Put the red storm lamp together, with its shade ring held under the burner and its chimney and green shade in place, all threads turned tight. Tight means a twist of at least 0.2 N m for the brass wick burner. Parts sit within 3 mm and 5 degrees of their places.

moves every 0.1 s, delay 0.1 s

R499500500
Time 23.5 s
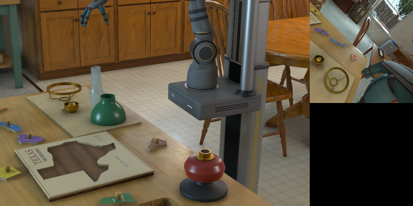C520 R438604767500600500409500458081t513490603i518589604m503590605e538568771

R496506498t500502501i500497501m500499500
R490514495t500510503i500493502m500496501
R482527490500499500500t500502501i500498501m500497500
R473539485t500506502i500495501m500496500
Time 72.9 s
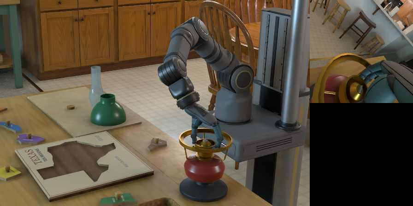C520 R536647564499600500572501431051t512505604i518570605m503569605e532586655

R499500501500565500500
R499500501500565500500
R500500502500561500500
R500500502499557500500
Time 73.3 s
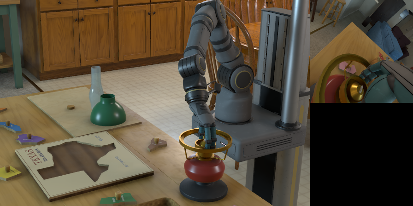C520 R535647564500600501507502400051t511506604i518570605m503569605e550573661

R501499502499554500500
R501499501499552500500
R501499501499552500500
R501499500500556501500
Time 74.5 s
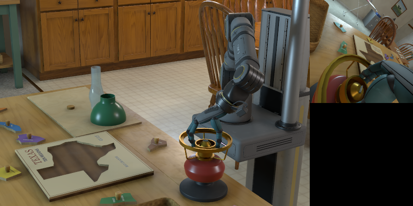C520 R535647565501600499404501528051t512506604i518570605m503570605e565581638

R501499500501517501500
hold
hold
hold
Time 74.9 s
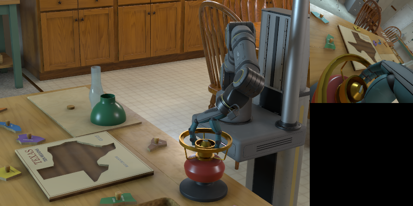C520 R535647565500600500412500548051t512507604i518570605m503570605e565587632

R501499499500499500500t504515499i499489499m501494499
R501499499500497500500t501505500i499496500m500498500
R501499499500490500500t500499500i500501500m500501500
R501499499500479500500t500499500i500501500m500501500
R500499500501463500500t500498500i501501500m500501500
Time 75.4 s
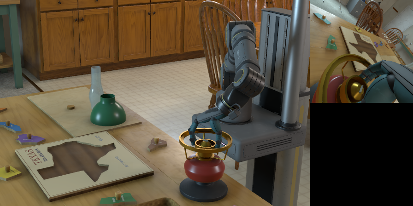C520 R535647564500600499410500543054t512505604i518572605m503572606e566586633

R500500500501448500500t500497500i500501500m500502500
R500499501500438500500t500495500i500505500m500506500
R500499501500433500500t500497500m501506500
R500499502500432500500m501503500
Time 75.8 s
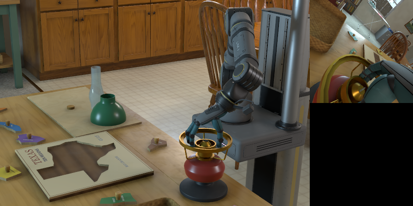C520 R536647564500600500401500486062t512502605i518576605m503576606e566578643

R500499501500433500500i500501500
R500499501500437500500
R499499501499442500500t501500500
R498499500499446500500
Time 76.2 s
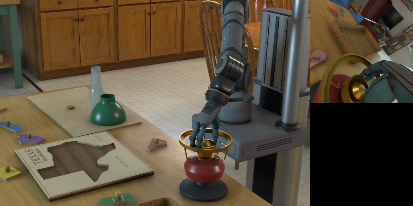C520 R536648565500600502437502422064t512501605i518578605m504578606e564571657

R497498500499448499500e470502510
R497498499499448499500
R498497498499444499500
R499497498498439498500
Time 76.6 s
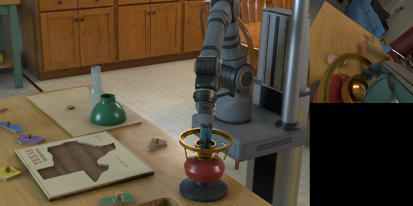C520 R536648565499600502492502400064t513501605i518578605m504578606e556571661

R499497499498435498500
R498496499498433497500
R498497500499432498500
R498498500500432498500
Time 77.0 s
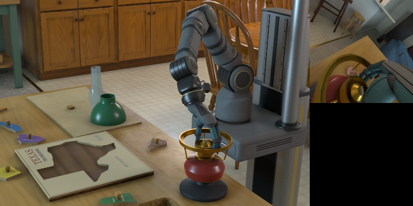C520 R536647564498600500561501421064t513501605i518578605m504578606e538580658

R498500501501438498500
R498501502501446499500
R498502502501463499500
R499501502
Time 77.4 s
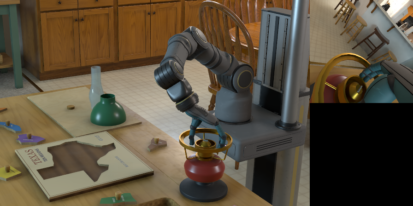C520 R536647564499600499597501477064t513501605i518578605m504578606e529596645

hold
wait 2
Rt500501500i500497500m500499500
R500499501500501500500t500505500i500494500m500496500
Ri500494500m500496500
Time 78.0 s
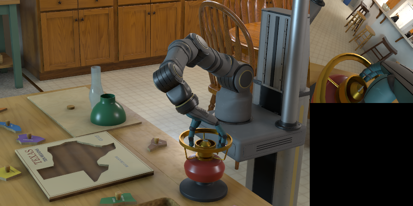C520 R536647564500600500599500488064t513501605i518577605m504578606e529600640

R500499501500501500500t500505500i500494500m500495500
R499499501500501500500t500499500i500494500m500495499
R499499500500502500500t500499500i500499500m500495499
R499499501500504500500m500495500
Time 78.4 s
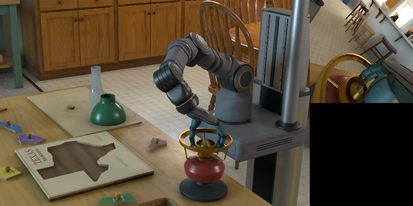C520 R536647564500600500599500487055t513504605i518572605m504572605e529600640

R499499501500508500500t500501500i500499500m500500501
R499499501500517500500t500509500i500494500m500498500
R499500501500529500500t501516500i499489500m500495499
R499499501500543500500t501520498i499486499m500493498
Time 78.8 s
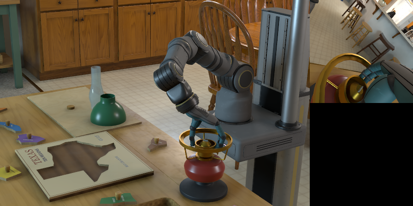C520 R536647564500600500598500479054t513505605i518571605m504571606e529598642

R500499501499554500500
R500499501499562500500t502520498i499486498m500493499
R500499501499565500500
R500500501500565500500
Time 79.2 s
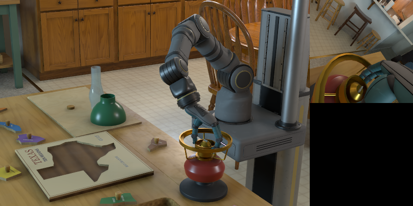C520 R536647564499600500565501424051t512506605i518570605m503569605e536582658

R500500501500564500500
R500500502500561500500
R500499502499557500500
R500499501499554500500
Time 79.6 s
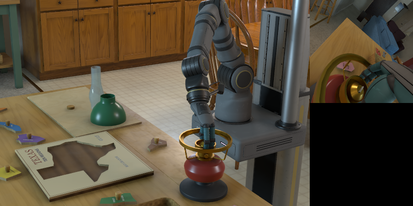C520 R536647564500600502507502400051t511506605i518570605m503569605e550573661

R501499501499552500500
R501499501499552500500
R501499500500556501500t505519498
R501499500500561502500
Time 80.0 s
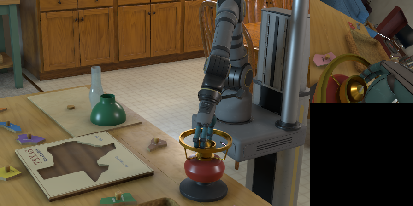C520 R535647564502600501449502414051t511507605i518571605m503570605e562571659

R501499500500564502500
R501499500500565502500
R501499499500565502500
R501499499501564501500
